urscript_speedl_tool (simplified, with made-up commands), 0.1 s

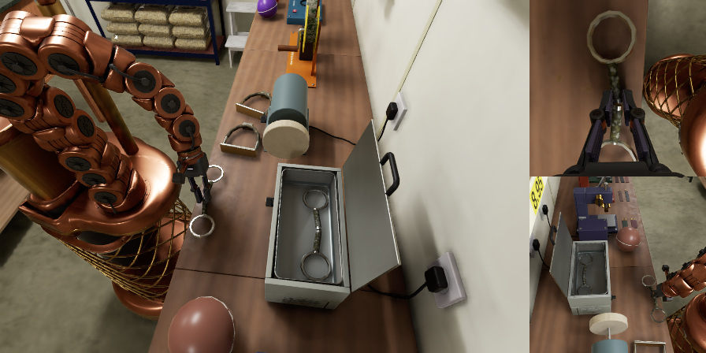R -180 674 438, 14 92 -38, -98 17 4, 14. Camera 714, 0 80 61, 100 0 0

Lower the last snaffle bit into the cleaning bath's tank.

speedl(in_tool([0.097, -0.143, -0.112, 0.02, 0.02, 0.04]), a=5)
rq_move(255)
